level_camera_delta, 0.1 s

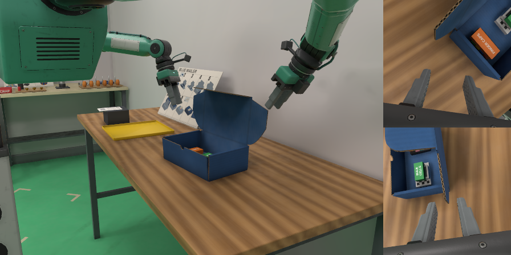R 239 168 937, -39 82 42, 80 8 60, 30. L -58 211 1236, 29 94 -19, -30 -10 -95, 48. Base. Camera 392, 0 25 97, 100 0 0

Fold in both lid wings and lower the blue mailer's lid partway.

R500500500 L512483511496518493495 B500500500
